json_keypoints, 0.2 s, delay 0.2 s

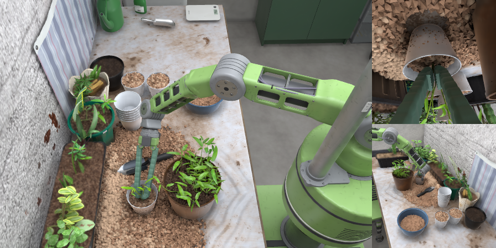R 106 689 116, -75 16 -64, -21 -98 1, 2. Camera -461 540 1263, 62 -2 -79, -3 -100 0
{"arm": {"points": [196.3, 670.4, 192.9, 108.5, 700.0, 115.9, 103.9, 678.4, 116.0]}}

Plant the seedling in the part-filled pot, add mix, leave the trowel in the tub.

{"arm": {"points": [196.3, 669.7, 171.8, 108.5, 698.7, 94.6, 104.3, 679.2, 94.6]}}
